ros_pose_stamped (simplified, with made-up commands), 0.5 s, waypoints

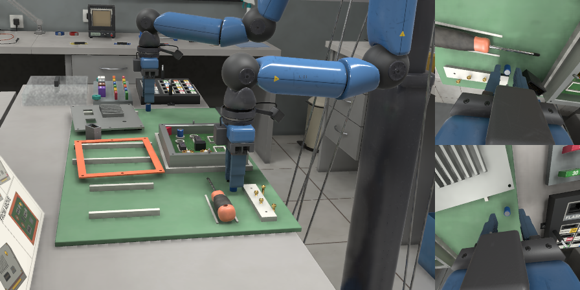R 496 -363 917, 0 0 -100, 1 -100 0, 48. L 370 237 900, 0 0 -100, 0 -100 0, 31. Base. Camera 637 1238 1342, -21 -92 -34, -98 20 5
right_pose: {position: {x: 0.4962, y: -0.3628, z: 0.9172}, orientation: {x: -1.000, y: -0.003, z: -0.002, w: 0.000}}
right_gripper: {position: 0.0483}
left_pose: {position: {x: 0.3696, y: 0.2372, z: 0.9003}, orientation: {x: 1.000, y: 0.001, z: -0.002, w: 0.001}}
left_gripper: {position: 0.0307}
base: {forward: 0.0000, left: 0.0000, turn_left: 0.000}

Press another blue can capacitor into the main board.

right_pose: {position: {x: 0.4962, y: -0.3627, z: 0.9174}, orientation: {x: -1.000, y: -0.003, z: -0.002, w: 0.000}}
left_pose: {position: {x: 0.3700, y: 0.2371, z: 0.8914}, orientation: {x: 1.000, y: 0.001, z: 0.000, w: 0.001}}
left_gripper: {position: 0.0000}
